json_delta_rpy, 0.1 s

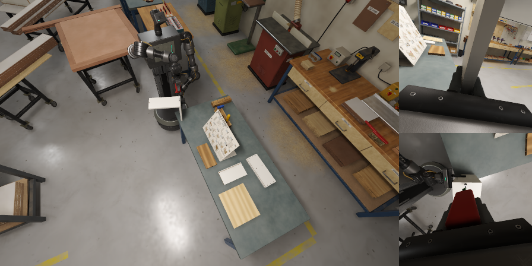R 529 -44 449, 0 0 -100, 99 -15 0, 42. L 520 -38 125, 92 -38 0, -38 -92 -1, 16. Base. Camera 1546 -411 1575, -41 25 -88, 47 88 4

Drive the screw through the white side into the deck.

{"right": {"grip": 0.29}, "left": {"grip": 0.00}}
